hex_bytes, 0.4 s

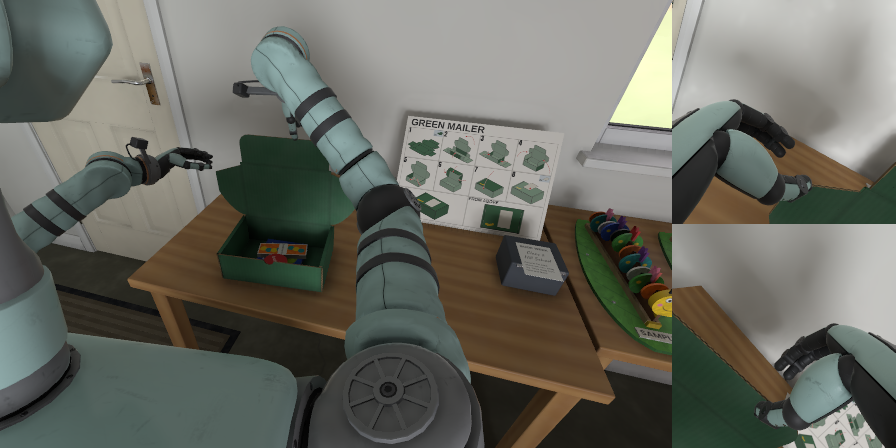R -74 244 684, 3 98 20, 15 -21 97, 35, tips 13 16 104, 18 64 106, 4 63 105. L -294 343 716, 93 26 27, 28 0 -96, 30, tips 13 -18 104, 18 -61 105, 4 -61 105. Base. Camera 1323, 2 58 81, 100 -3 0

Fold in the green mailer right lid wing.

7EF7BD8E98008008009EC7FE8308007FF7E37F98007F07FF8008008008008008009F1800800800800800800800800800800800800
